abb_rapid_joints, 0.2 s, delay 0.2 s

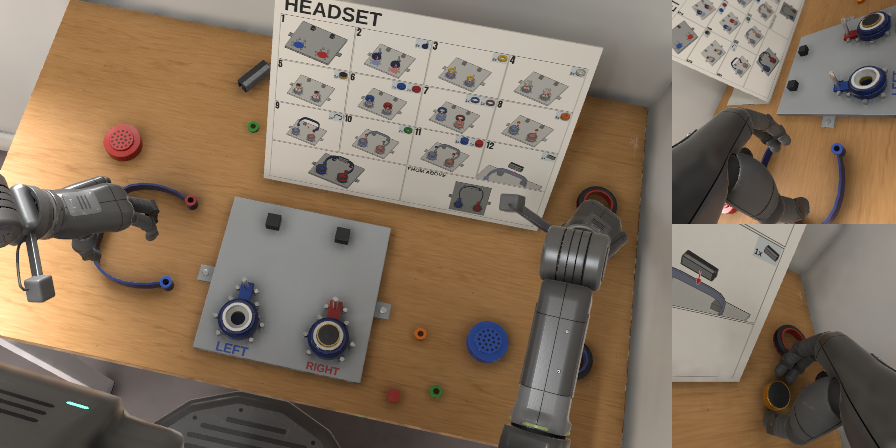R joints 15 29 2 91 11 -72 29, 499 -440 22, 0 0 -100, 87 -50 0, 40, tips 15 19 125, 24 74 125, 6 74 125, -10 40 66, -21 39 60. L joints 17 55 -33 131 53 -65 3, 338 170 102, 0 0 -100, -65 76 0, 61, tips 15 -9 125, 24 -85 126, 6 -84 126, -10 -40 66, -21 -39 60. Torso joints 303. Base. Camera 55 -177 1083, 35 7 -93, 21 -98 1
T_ROB_R: MoveAbsJ [14.9,28.9,2.2,90.5,11.1,-71.6,28.6], vmax, fine, tool0;
T_ROB_R: g_MoveTo 40.2;
T_ROB_R: Set_thumb [14.5,19.0,124.6];
T_ROB_R: Set_index [24.0,74.0,125.2];
T_ROB_R: Set_middle [6.4,74.2,125.3];
T_ROB_R: Set_ring [-9.6,40.4,65.9];
T_ROB_R: Set_little [-21.5,39.5,59.6];
T_ROB_L: MoveAbsJ [16.8,55.0,-32.9,131.3,53.4,-64.9,3.0], vmax, fine, tool0;
T_ROB_L: g_MoveTo 60.8;
T_ROB_L: Set_thumb [15.0,-8.6,124.9];
T_ROB_L: Set_index [23.8,-84.5,125.7];
T_ROB_L: Set_middle [6.2,-84.3,125.6];
T_ROB_L: Set_ring [-9.6,-39.9,65.8];
T_ROB_L: Set_little [-21.4,-38.8,59.6];
Set_torso [302.9];
Set_base [0.0,0.0,0.0];

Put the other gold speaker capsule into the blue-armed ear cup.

T_ROB_R: MoveAbsJ [14.9,28.9,2.3,90.5,11.1,-71.6,28.6], vmax, fine, tool0;
T_ROB_R: g_MoveTo 29.1;
T_ROB_R: Set_thumb [14.5,25.0,124.6];
T_ROB_R: Set_index [24.0,69.0,125.2];
T_ROB_R: Set_middle [6.4,69.2,125.3];
T_ROB_R: Set_ring [-9.6,40.4,65.6];
T_ROB_R: Set_little [-21.3,39.5,59.7];
T_ROB_L: g_MoveTo 61.1;
T_ROB_L: Set_thumb [14.9,-8.7,124.9];
T_ROB_L: Set_index [23.8,-84.4,125.7];
T_ROB_L: Set_middle [6.2,-84.2,125.6];
T_ROB_L: Set_ring [-9.7,-39.9,65.8];
T_ROB_L: Set_little [-21.2,-38.8,59.6];
